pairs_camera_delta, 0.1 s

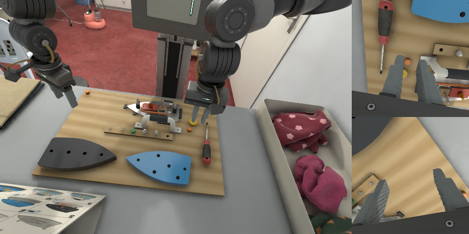R -364 -60 574, -11 65 75, -85 -45 27, 62. L 71 5 542, -11 65 75, -98 -21 3, 18. Camera 1367, 11 -65 -75

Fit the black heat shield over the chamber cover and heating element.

R: position x=+22 y=+52 z=-9 rotation rx=-2.2 ry=+13.0 rz=+15.0 grip=+37 | L: position x=+0 y=+0 z=+0 rotation rx=+0.0 ry=+0.0 rz=+0.0
